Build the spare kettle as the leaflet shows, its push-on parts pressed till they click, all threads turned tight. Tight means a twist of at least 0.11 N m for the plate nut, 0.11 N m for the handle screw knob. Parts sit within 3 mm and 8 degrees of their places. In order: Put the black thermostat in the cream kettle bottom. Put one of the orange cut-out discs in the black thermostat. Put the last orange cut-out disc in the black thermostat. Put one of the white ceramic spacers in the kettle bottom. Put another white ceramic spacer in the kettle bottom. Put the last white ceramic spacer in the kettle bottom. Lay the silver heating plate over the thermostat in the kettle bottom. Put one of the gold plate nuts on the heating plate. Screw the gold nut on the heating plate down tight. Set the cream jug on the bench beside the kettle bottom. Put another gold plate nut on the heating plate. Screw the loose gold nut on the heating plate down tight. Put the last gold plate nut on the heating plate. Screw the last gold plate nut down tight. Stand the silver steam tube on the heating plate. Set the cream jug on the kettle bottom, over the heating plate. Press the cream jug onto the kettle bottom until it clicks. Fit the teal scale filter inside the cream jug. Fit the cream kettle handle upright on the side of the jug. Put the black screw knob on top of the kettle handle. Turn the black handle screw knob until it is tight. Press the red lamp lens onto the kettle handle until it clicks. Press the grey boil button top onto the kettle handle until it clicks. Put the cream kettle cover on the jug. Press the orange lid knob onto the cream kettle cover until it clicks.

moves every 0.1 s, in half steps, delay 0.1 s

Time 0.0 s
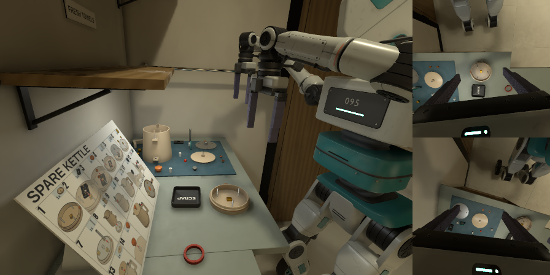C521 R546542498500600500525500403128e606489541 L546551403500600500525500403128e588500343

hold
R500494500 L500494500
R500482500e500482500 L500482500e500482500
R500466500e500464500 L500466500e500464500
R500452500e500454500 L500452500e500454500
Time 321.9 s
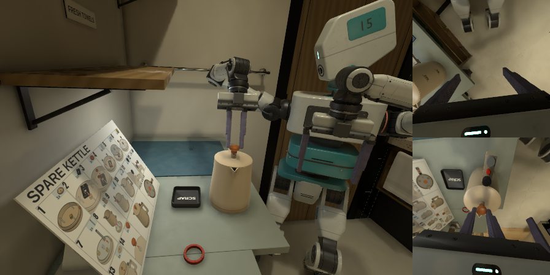C521 R527564401497590457600500493030e515514504 L591573380500600500591500460128e664522374

R500530502
R500536502
R498536502
hold
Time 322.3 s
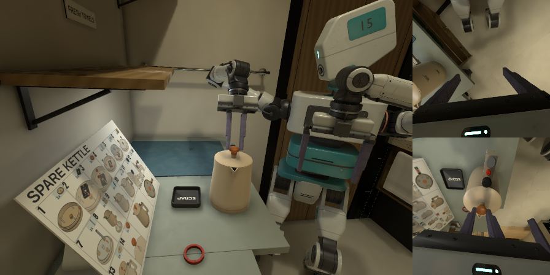C521 R527565401496589454600500493030e515516505 L591573380500600500591500460128e664522374

hold
R500528502
R500518502
R500510502
R500504502504500498512
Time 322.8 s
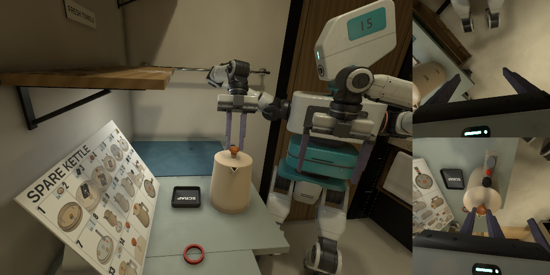C521 R527565401496589455600500493030e515516505 L591574380500600500591500460128e664522374

R500502502
hold
R500500500502500500500
R500496500
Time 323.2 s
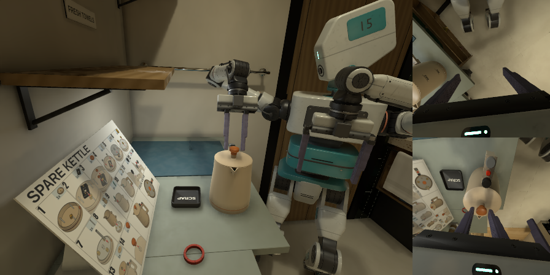C521 R527565401497590456600500493042e515515504 L591573380500600500591500460128e664522374

R500486500
R500472502500500500528
R506454510
R517444525
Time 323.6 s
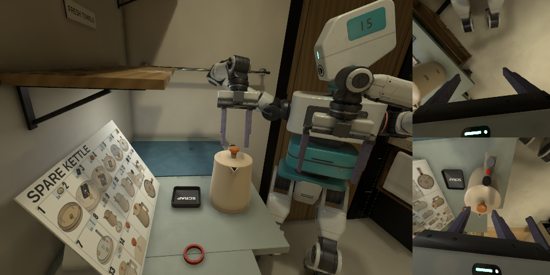C521 R527561402497590456600500493070e516514504 L591573380500600500591500460128e664522374

R532450548
R547462570
R554468581e498530542
R554472583
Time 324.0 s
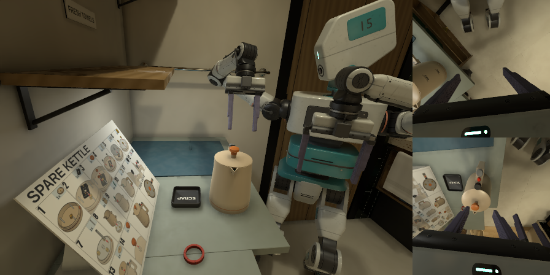C521 R535551414497590456600500493070e517514510 L591573380500600500591500460128e664522374

R547482570
R537494554
R522510533
R511522513
